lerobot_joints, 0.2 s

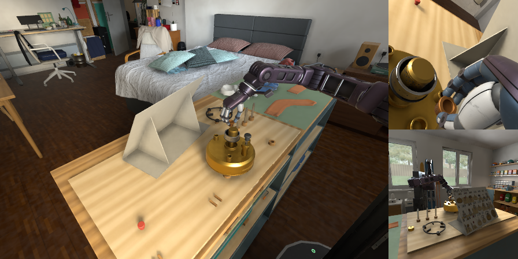R joints 115 103 -105 109 84 -64 6, 388 -459 178, 1 0 -100, 100 1 1, 18, tips 13 24 104, 20 54 105, 5 54 105, -9 36 47, -18 35 42. Torso joints 682. Base. Camera 692 93 573, -22 -79 -58, -96 28 -1
{"j1.pos": 115.4, "j2.pos": 103.3, "j3.pos": -105.1, "j4.pos": 108.9, "j5.pos": 83.9, "j6.pos": -63.7, "j7.pos": 6.1, "grip.pos": 22, "thumb_x.pos": 12.7, "thumb_y.pos": 23.9, "thumb_z.pos": 103.8, "index_x.pos": 20.2, "index_y.pos": 54.2, "index_z.pos": 105.0, "middle_x.pos": 4.7, "middle_y.pos": 53.9, "middle_z.pos": 104.8, "ring_x.pos": -8.8, "ring_y.pos": 35.5, "ring_z.pos": 46.8, "little_x.pos": -18.4, "little_y.pos": 35.0, "little_z.pos": 42.5, "t1.pos": 682.0, "forward.pos": 0.0, "left.pos": 0.0, "turn_left.pos": 0.0}

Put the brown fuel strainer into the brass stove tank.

{"j1.pos": 112.8, "j2.pos": 106.0, "j3.pos": -108.7, "j4.pos": 110.1, "j5.pos": 82.2, "j6.pos": -58.3, "j7.pos": 5.1, "grip.pos": 3, "thumb_x.pos": 13.8, "thumb_y.pos": 36.9, "thumb_z.pos": 99.7, "index_x.pos": 18.7, "index_y.pos": 46.1, "index_z.pos": 102.4, "middle_x.pos": 4.9, "middle_y.pos": 48.1, "middle_z.pos": 102.4, "ring_x.pos": -8.4, "ring_y.pos": 35.3, "ring_z.pos": 47.0, "little_x.pos": -18.1, "little_y.pos": 35.0, "little_z.pos": 42.4, "t1.pos": 682.2, "forward.pos": 0.1, "left.pos": 0.0, "turn_left.pos": 0.0}
